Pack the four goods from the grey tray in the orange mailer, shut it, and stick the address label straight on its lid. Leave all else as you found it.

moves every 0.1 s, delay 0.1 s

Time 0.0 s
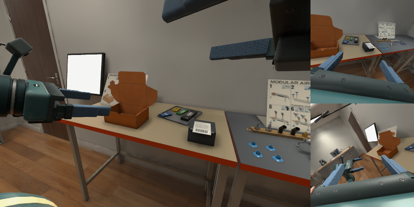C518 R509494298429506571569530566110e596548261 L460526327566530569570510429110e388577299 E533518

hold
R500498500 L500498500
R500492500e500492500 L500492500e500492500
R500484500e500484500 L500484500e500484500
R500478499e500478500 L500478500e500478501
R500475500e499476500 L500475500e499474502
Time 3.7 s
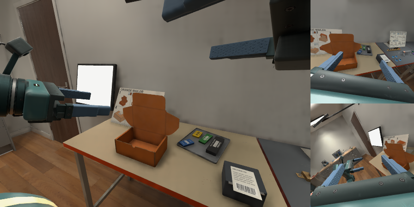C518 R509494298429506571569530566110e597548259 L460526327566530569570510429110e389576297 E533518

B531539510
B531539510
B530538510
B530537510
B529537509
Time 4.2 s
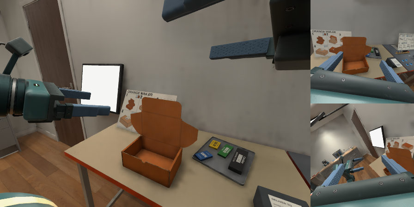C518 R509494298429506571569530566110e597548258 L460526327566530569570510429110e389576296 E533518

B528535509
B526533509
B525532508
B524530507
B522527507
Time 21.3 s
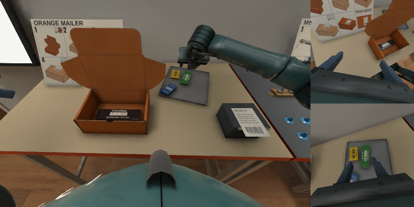C547 R533581384509575566599500486055e588548302 L392558317539574554581500441110e368567230 E502547

R507519520501512500500
R504511512501507500500
R501504505501503500500
R499501501500501500500
hold
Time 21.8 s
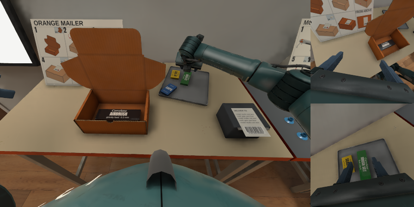C547 R537590393522574563594500467055e579552305 L392558317539574554581500441110e367567230 E502547

hold
R501507504
R503516509
R504525512
R505529513
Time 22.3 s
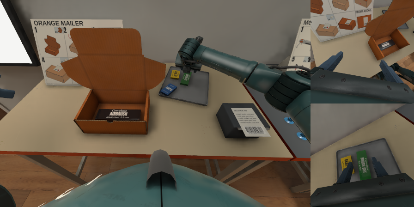C547 R538594395522574563594500467055e577553306 L392558317539574554581500441110e367567230 E502547

R504525510
R501516505
R500507501
hold
hold
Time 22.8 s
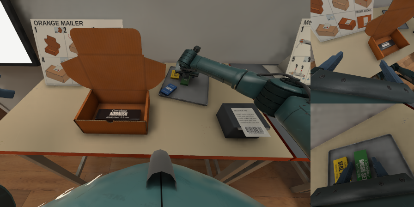C547 R539604399522574563594500467055e573557306 L392558317539574554581500441110e367567230 E502547

R500500500500500500460
R500500500500500500460
R500500500500500500460
R500500500500500500460
R500500500500500500490
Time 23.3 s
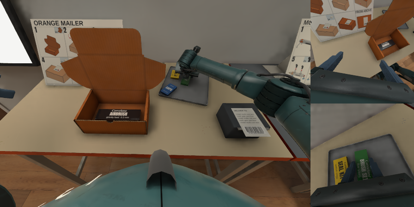C547 R539605399522574563594500467039e573557306 L392558317539574554581500441110e367567230 E502547

R500500500500500500490
R500500500500500500490
R500500500500500500490
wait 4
R499495497500498500500
R498490491500494500500
R497484481500489500500e529492492
R494482470500485500500e537490488
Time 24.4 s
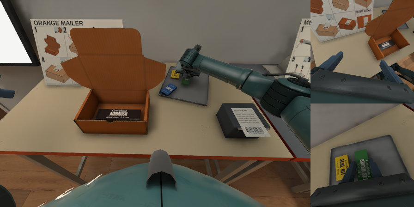C547 R538602396518574565596500473038e577557305 L392558317539574554581500441110e368567230 E502547

R491482463500483500500
R489483459499482500500
R488484458499481500500
R487485457500481500500
R486486457500481501500
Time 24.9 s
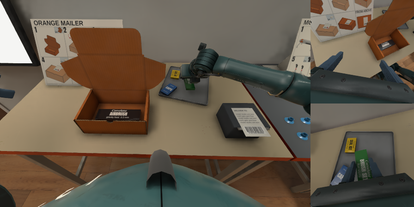C547 R533592375496574567600499506038e596553297 L392558317540574554581500441110e367567230 E502547

R485486458499482501500
R483487458499482500500e518491486
R481488459500481500500e514492488
R478489460499481500500e511493491
R476489462499481500500
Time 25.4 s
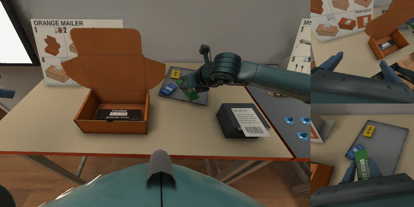C547 R524585352473574562592500540038e608549288 L392558317539574554581500441110e367567230 E502547

R473490465500481500500
R469491468500481501500
R466492472499481500500
R462494475499481500500
R459495480500482500500e480495518
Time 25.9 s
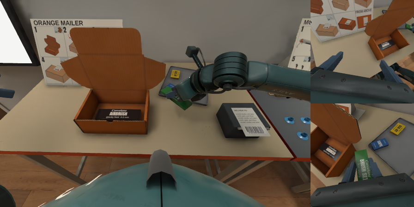C547 R508580334454574548572500570038e607547289 L392558317539574554581500441110e367567230 E502547

R456495485500482501500
R455496490500482501500
R455497494500482500500
R455497498500481500500
R455498500500481500500
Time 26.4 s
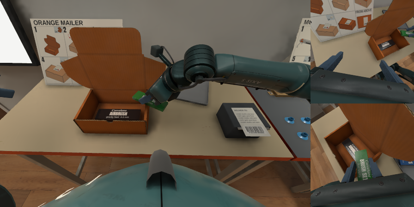C547 R484578327440575529544500590038e593546300 L392558317539574554581500441110e367567230 E502547

R455499502500482501500
R456501503500482501500
R458504503500482501500
R460505503500484500500
R469504502500488500500
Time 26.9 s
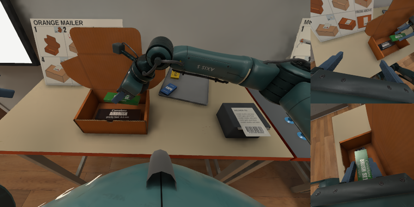C547 R460579328433574507510500599038e572548308 L392558317539574554581500441110e367567230 E502547

R481503501501492500500
R492502501
hold
hold
hold
hold
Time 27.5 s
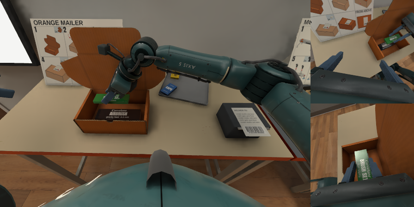C547 R452580328433574501501500600038e561549309 L392558317539574554581500441110e367567230 E502547

R501506500
R501513500
R501524500
R500533500e502515497
R500534500e501514497
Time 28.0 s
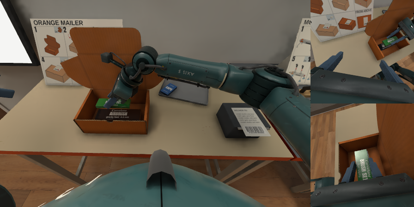C547 R453588328433574501500500600038e562552309 L392558317539574554581500441110e367567230 E502547

R501528500
R501519500500499500500
R500512500500499500515
R499505500
hold
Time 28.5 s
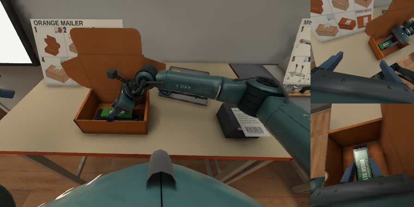C547 R453599328433574500500500600046e562559307 L392558317539574554581500441110e367567230 E502547

hold
hold
hold
R502492500500501500500
R505482499500503500500
R512468498500508500500
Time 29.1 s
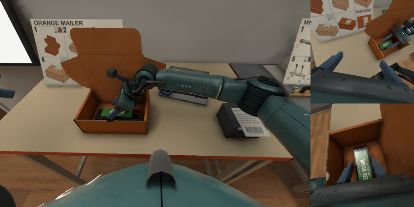C547 R453597328433574501501500600053e562558307 L392558317539574554581500441110e367567230 E502547

R520457498500513500500
R527453498500516500500
R530454499500517500500
R532456501500518500500
R534457503500519500500
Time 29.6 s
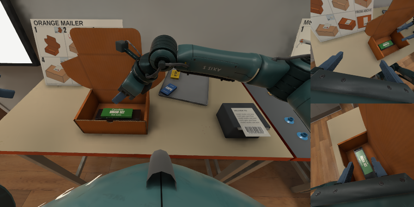C547 R466574327435574519528499596053e574545307 L392558317539574554581500441110e367567230 E502547

R536460505499520500500
R537462509499520500500
R539465515500519499500
R542468521500519499503
R542475528500519500500e520484487
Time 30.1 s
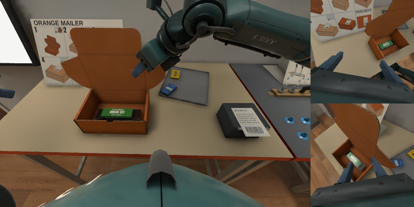C547 R487553333447574541561500580053e588532302 L392558317540574554581500441110e367567230 E502547

R541483534500519500500
R538493540500519500500
R535503544500519499500
R530512546500519499500
R524520546500519500500
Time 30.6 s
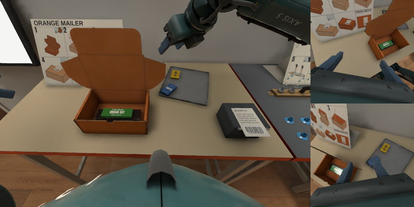C547 R508548354465574557585500553056e595528298 L392558317539574554581500441110e367567230 E502547

R519526545500520500503
R516530544500520500500
R513535542501519499500
R511538541501519499500
R510540539501519500500e473512513
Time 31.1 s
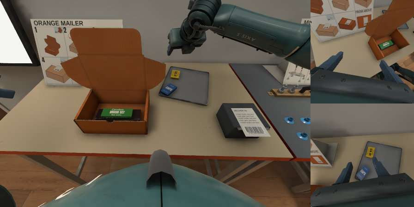C547 R517564379488574566598500518059e588533302 L392558317539574554581500441110e367567230 E502547

R508541537501519500500
R507543532501519500500
R506543526500517500500
R505534517500513500500
R502523508501509500500
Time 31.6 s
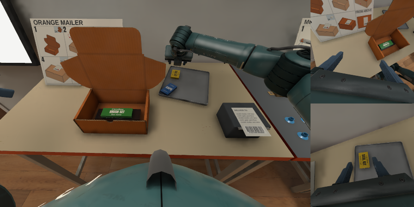C547 R522585396511575566599500484059e572542308 L392558317539574554581500441110e367567230 E502547

R500512503
hold
hold
hold
hold
R501508504
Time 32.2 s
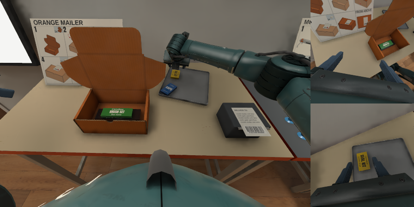C547 R522590398514574566598500479059e568545309 L392558317539574554581500441110e367567230 E502547

R502517508
R503525513
R503528515
R502524510
R501516505
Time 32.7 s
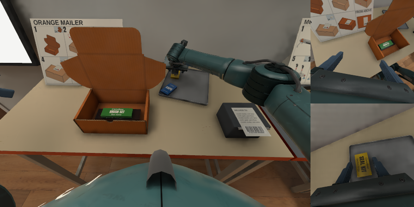C547 R523601403514574565598500479059e563550309 L392558317539574554581500441110e367567230 E502547

R501507502
R500503500
hold
R500500500500500500460
R500500500500500500460
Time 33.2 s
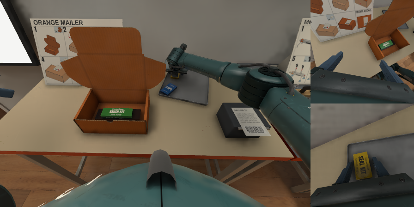C547 R523604404514574566598500479059e561552309 L392558317539574554581500441110e367567230 E502547

R500500500500500500460
R500500500500500500460
R500500500500500500490
R500500500500500500490
R500500500500500500490
R500500500500500500490
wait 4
R499492497500497500500
R499483493500494500500
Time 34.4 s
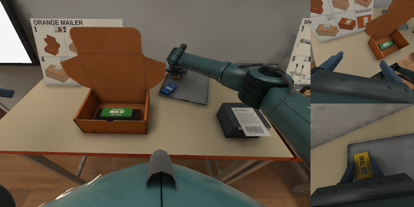C547 R524604404514574566598500479043e561552309 L392558317539574554581500441110e367567230 E502547

R500472485500490500500
R499464476499487500500
R498459469499485500500
R496459466500484500500
R496460464500483500500
